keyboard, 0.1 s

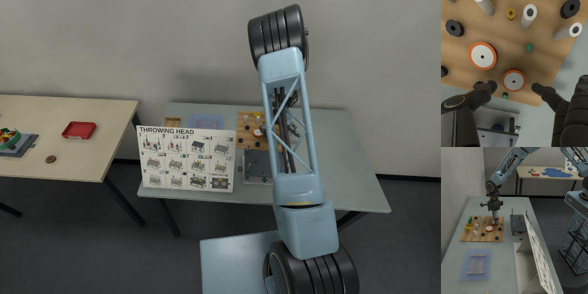R 287 837 743, 0 100 0, 99 0 12, 70, tips 0 -48 174, 30 124 158, 0 46 176, -30 124 158. Base. Camera 1714, 0 79 62, 100 0 0

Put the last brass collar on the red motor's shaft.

> f3
